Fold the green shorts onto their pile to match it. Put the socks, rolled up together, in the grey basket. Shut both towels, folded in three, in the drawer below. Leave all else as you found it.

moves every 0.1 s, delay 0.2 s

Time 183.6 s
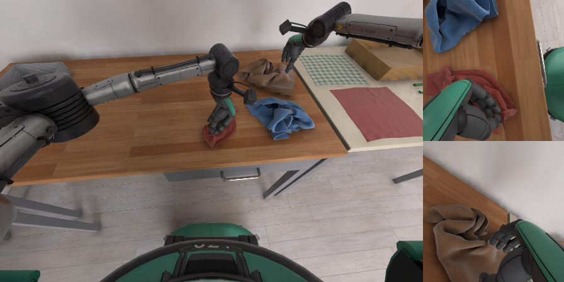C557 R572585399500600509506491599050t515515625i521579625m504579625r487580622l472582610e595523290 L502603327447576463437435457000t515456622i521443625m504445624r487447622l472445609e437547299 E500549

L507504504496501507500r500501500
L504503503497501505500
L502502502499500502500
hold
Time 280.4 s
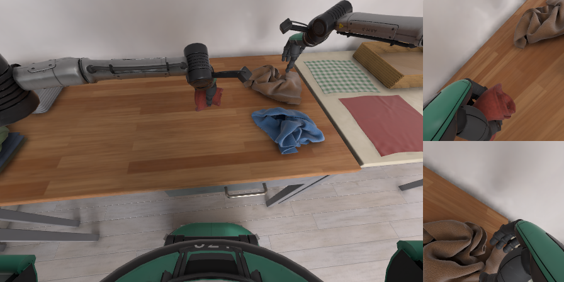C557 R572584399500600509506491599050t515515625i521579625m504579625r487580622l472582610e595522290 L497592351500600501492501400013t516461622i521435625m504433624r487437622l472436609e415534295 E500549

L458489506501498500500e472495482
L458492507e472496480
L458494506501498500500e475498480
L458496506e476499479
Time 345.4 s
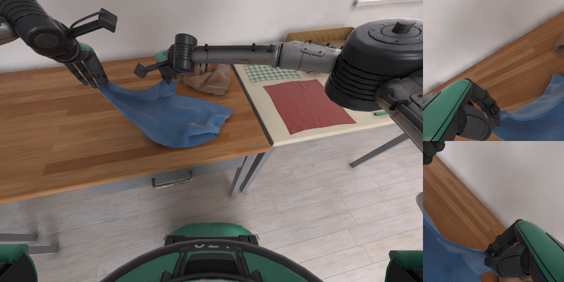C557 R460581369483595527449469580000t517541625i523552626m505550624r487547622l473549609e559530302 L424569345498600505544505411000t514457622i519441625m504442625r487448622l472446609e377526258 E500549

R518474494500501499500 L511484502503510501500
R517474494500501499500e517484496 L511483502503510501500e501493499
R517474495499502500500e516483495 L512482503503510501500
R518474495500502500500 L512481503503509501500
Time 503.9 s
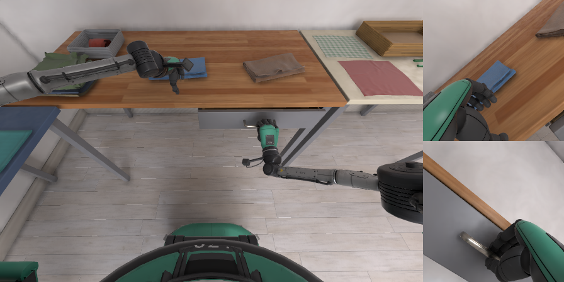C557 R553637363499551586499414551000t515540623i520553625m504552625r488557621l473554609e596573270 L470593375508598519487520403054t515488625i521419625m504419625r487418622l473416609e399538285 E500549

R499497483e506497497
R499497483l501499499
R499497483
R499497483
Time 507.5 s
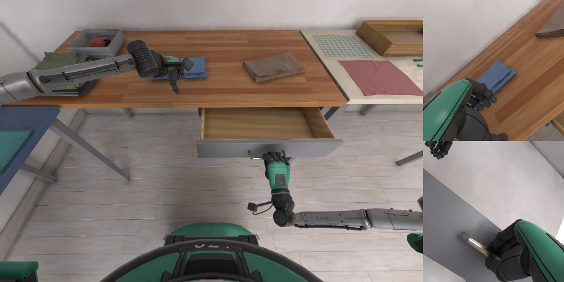C557 R553637322500551586499414551000t515540623i522553625m504552625r488557621l472555609e608571256 L470592375508598519487520403054t515488625i521419625m504419625r487418622l473416609e399538285 E500549

R498497491
R498497491
R498497491
R498497490r500494497l501496499
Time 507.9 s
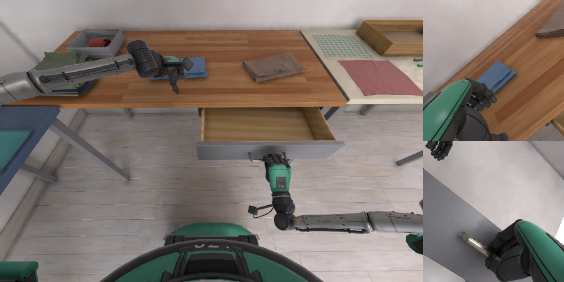C557 R553637319500551586499414551000t515540623i522553625m504552625r488557621l472555609e609571255 L470592375508598519487520403054t515488625i521419625m504419625r487418622l473416609e399538285 E500549

R498497490
R498497491
R498497491
R498497491e500499501
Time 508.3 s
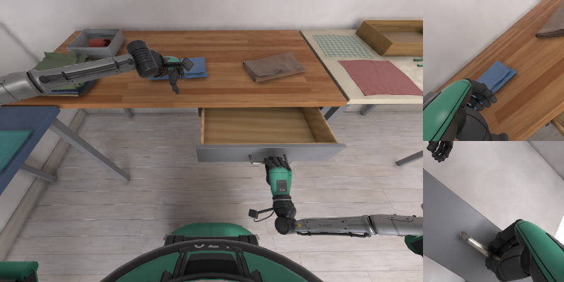C557 R554637317500551586499414551000t515540624i522553625m504552625r487556621l472555609e609571254 L470592375508598519487520403054t515488625i521419625m504419625r487418622l473416609e399538285 E500549

R498497491
R498497491
R498497491
R498497491
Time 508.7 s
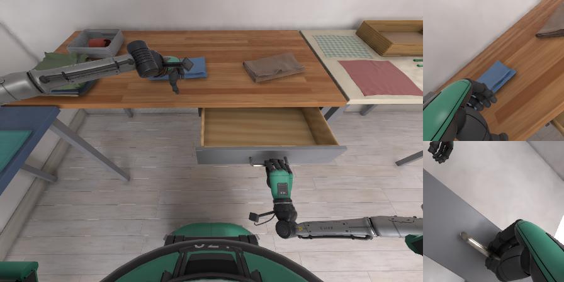C557 R554638314500551586499414551000t515540624i522553625m504552625r487556621l472554609e609571254 L470593375508598519487520403054t515488625i521419625m504419625r487418622l473416609e399538285 E500549

R498497491
R498497490
R498497490
R498497491
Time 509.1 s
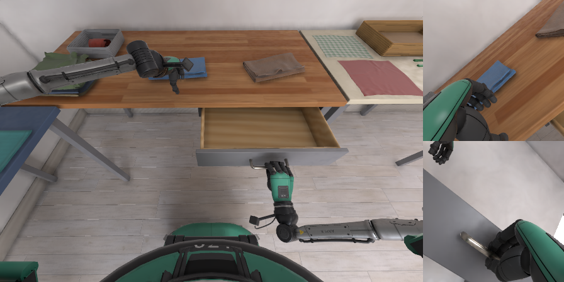C557 R554638312500551586499414551000t515540624i522553625m504552625r487556621l472554609e610571253 L470593375508598519487520403054t515488625i521419625m504419625r487418622l473416609e399538285 E500549

R498497491
R498497491
R498497491
R498497491
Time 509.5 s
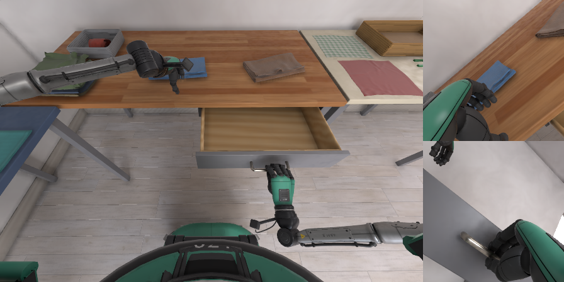C557 R554638310500551586499414551000t515540624i522553625m504552625r487556621l472554609e610571253 L470593375508598519487520403054t515488625i521419625m504419625r487418622l473416609e399538285 E500549

R498497491l502496499
R498497491
R498497491
R498497491
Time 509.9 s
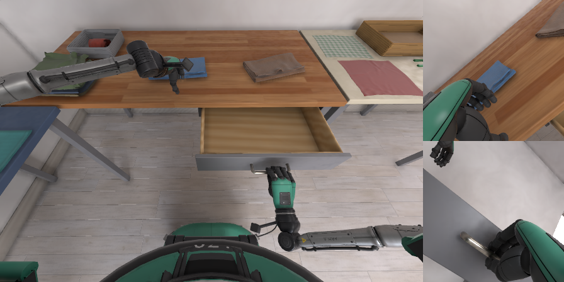C557 R554638307500551586499414551000t515540624i522553625m504552625r487556621l473554609e610571252 L470593375508598519487520403054t515488625i521419625m504419625r487418622l473416609e399538285 E500549

R498497491
R498497491
R498497490
R499497490
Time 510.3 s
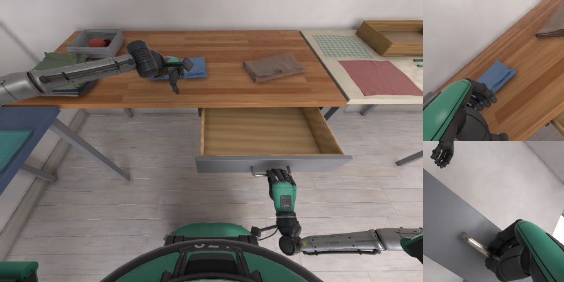C557 R554638305500551586499414551000t515540624i522553625m504552625r487556621l473554609e610572251 L470593375508598519487520403054t515488625i521419625m504419625r487418622l473416609e399538285 E500549

R499497491
R498497491
R498497491
R498497490
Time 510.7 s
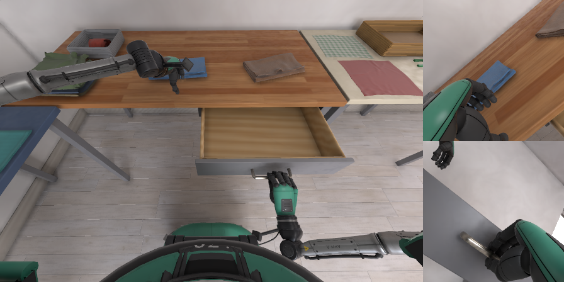C557 R554638302500551586499414551000t515540624i522553625m504552625r487556621l473554609e611572250 L470593375508598519487520403054t515488625i521419625m504419625r487418622l473416609e399538285 E500549

R499497490
R499497491
R498497491e502501493
R498497491e502501492
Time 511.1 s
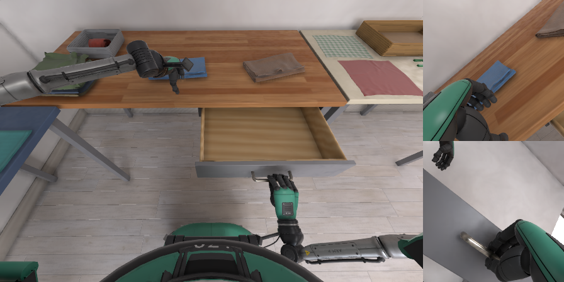C557 R554638299500551586499414551000t515540624i522553625m504552625r487556621l473554609e611572249 L470593375508598519487520403054t515488625i521419625m504419625r487418622l473416609e399538285 E500549

R498497491
R499497492
R498497493
hold
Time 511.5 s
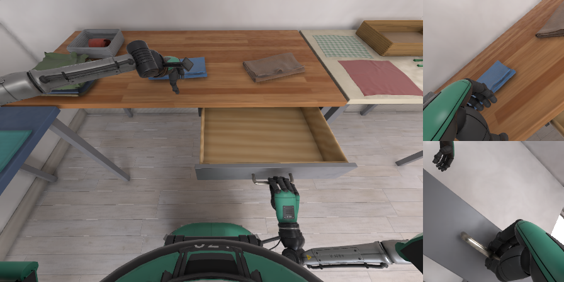C557 R554638297500551586499414551000t515540624i522553625m504552625r487556621l473554609e611572247 L470592375508598519487520403054t515488625i521419625m504419625r487418622l473416609e399538285 E500549

R498497496
hold
hold
R500499499500500500500
hold
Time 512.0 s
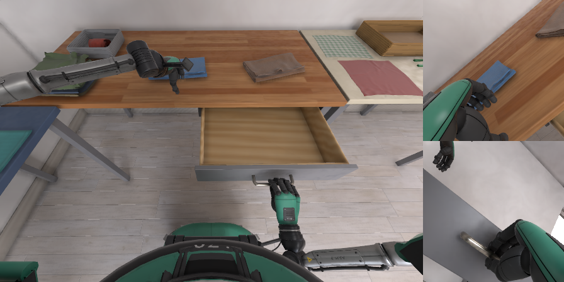C557 R554638296500551586499414551000t515540624i522553625m504552625r487556621l473554609e611573247 L470593375508598519487520403054t515488625i521419625m504419625r487418622l473416609e399538285 E500549

hold
hold
R500500500500500500500
Ri498489495m500493496
hold
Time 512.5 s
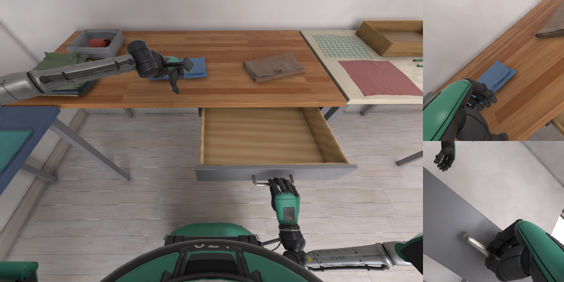C557 R554638296501551586497414551000t515540623i522553625m504552624r487556621l473554609e611572247 L470593375508598520487520403054t515488625i521419625m504419625r487418622l473416609e399538285 E500549

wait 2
Rt501514495i500494498m501497499r501497499l501498499
Rt501500500i501500500m501500500r500500501l501500500
Rt500499500i500501500m500501500r500501500l500501500
Rt500499500i500502500m499502500r500502500l500502500
Rt500499499m499502499r500503499l500503500
Rt500498500i500503500m500503500r500503500l500503500
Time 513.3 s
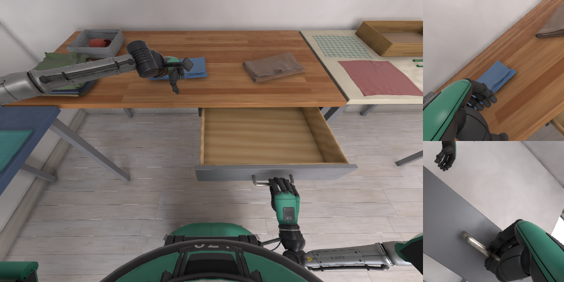C557 R554638296501551586497414551001t515538624i521555625m504553625r487557621l473555609e611573247 L470592375508598520487520403054t515488625i521419625m504419625r487418622l473416609e399538286 E500549

Rt500491500i500509500m500509500r500508500l500507500
Rt500486501i500515501m501514500r500513501l500512501
Ri500512500m500513500r500511501l499514501
Ri500507500m500509500r500505500l500510500
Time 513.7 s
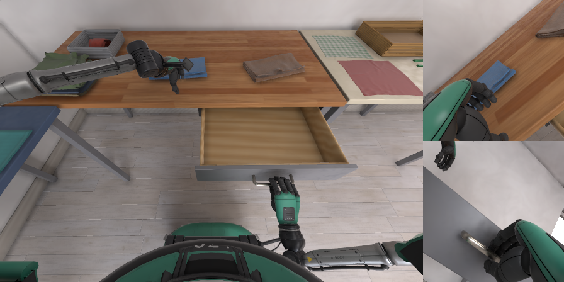C557 R554638296501551586498414551012t515533624i521561625m503559625r487563621l473560609e611573247 L470592375508598520487520403054t515488625i521419625m504419625r487418622l473416609e399538286 E500549

Rm500504501l500505500
hold
Rt500499500l500501500
hold
hold
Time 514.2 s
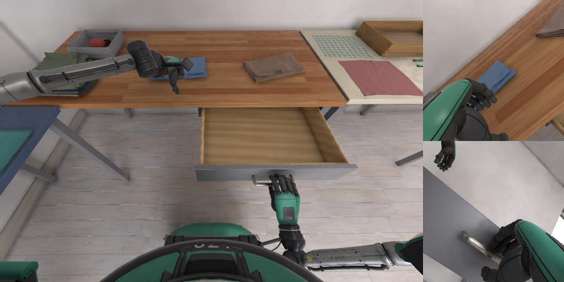C557 R554638296501551586498414551033t515523624i521571625m504571626r487571621l473573609e611572247 L470592375508598520487520403054t515488625i521419625m504419625r487418622l473416609e399538286 E500549

hold
R499495492501500502500
R498490484501500503500
R499486480501500503500
R500482481t500498500i500502501m500502500r500502501l500502500e510492486
R501472486500500501500
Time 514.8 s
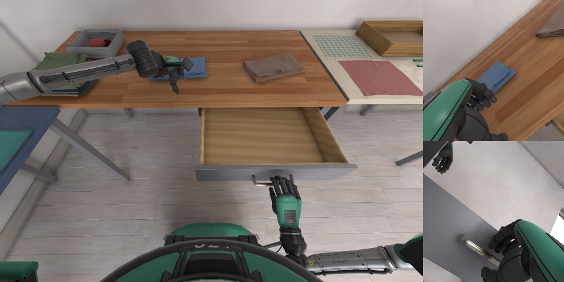C557 R554635292499550587500413550033t515523624i521571625m504571626r487571621l473573609e613572245 L470592375508598520487520403054t515488625i521419625m504419625r487418622l473416609e399538286 E500549

R502464492498500501500t500498500i500502500m500502500r500503500l500502500
R502461497498499501500t500497500i500502500m500502500r500503500l500502500
R501463500497499500500t500498500
R501468509495499500500t500496500i500504500m500504500r500504500l500504500
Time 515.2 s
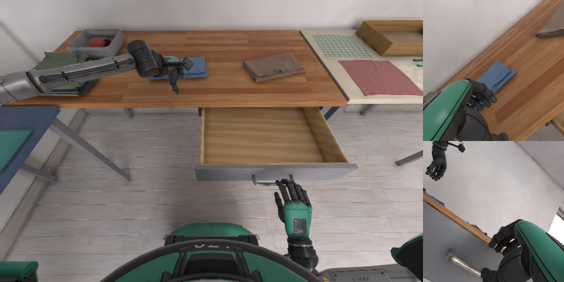C557 R554624287499551586502414551037t515521624i521573626m504573626r487573622l473575609e618565241 L470592375508598520487520403054t515488625i521419625m504419625r487418622l473416609e399538286 E500549

R500474520492498500500t500498500i500502500m500502500r500501500l500502500
R499480531491498500500t500495500i500505500m500505500r500504500l500505500
R499482540491498499500t500498500i500501500m500501500r500501500l500502500
R498483544490497500500t500495500i500505500m500505500r500506500l500505500
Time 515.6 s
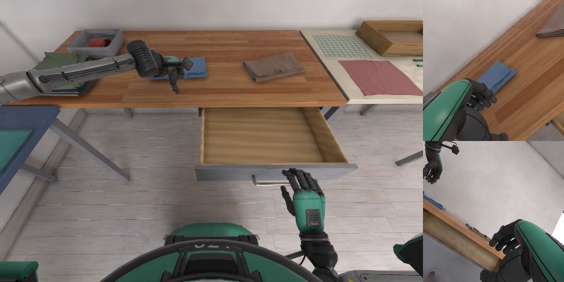C557 R554610292496560580500420560044t515518624i521576626m504576626r487577622l473578609e625550237 L470592375508598520487520403054t515488625i521419625m504419625r487418622l473416609e399538286 E500549

R497484544490497500500t500496500
R496485541490498500500
R495485539489498499500
R493486539488497499500
